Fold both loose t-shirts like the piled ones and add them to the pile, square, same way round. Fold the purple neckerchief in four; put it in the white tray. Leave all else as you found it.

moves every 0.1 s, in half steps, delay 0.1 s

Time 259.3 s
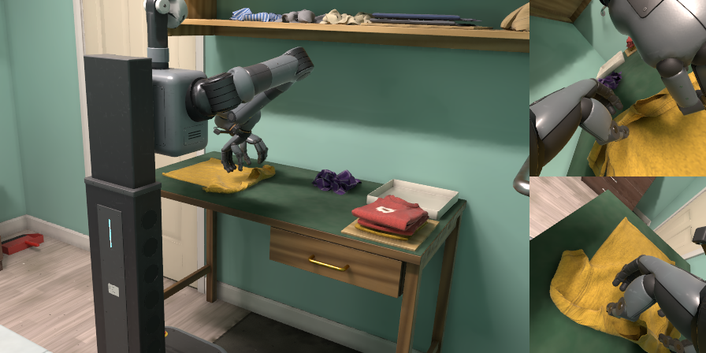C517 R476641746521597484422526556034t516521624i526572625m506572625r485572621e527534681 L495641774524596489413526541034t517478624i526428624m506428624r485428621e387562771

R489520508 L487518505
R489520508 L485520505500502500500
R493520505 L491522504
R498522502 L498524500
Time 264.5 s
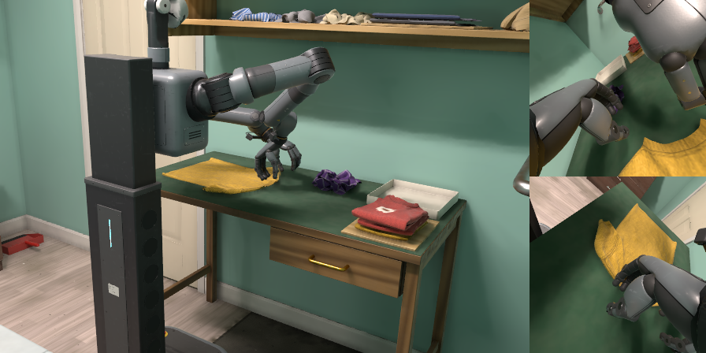C517 R509641722521597485422526556034t516521624i526572625m506572625r485572621e539532651 L528640753524597489413526542034t517478624i526428624m506428624r485428621e410583760

Le502566459
Le507562454
Le512556447
Le519550441
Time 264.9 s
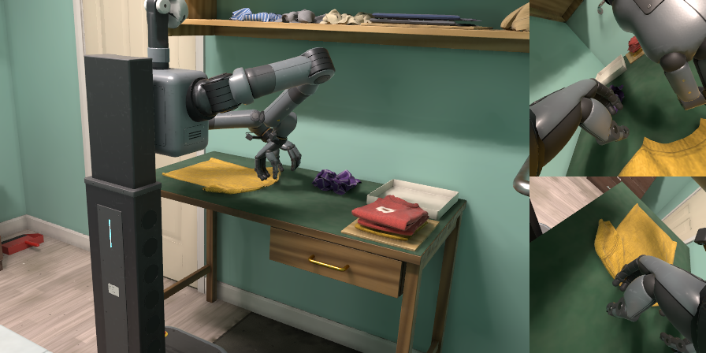C517 R509641722521597485422526556034t516521624i526572625m506572625r485572621e539532651 L528640753524596489413526542034t517478624i526428624m506428624r485428621e410597751

Le523542440
Re506516489 Le518526456
Re513534475 L500500498
Re516548468
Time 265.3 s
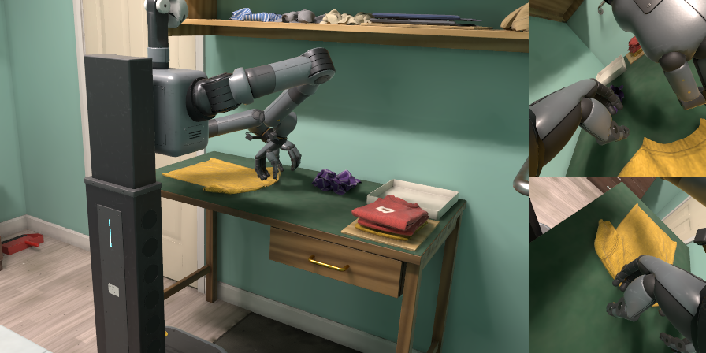C517 R509641722520597485421526556034t516521624i526572625m506572625r485572621e540533651 L528640753524596489413526542034t517478624i526428624m506428624r485428621e414605739

Re514550469
R502500500e512552469
Re509552474
Re507550474
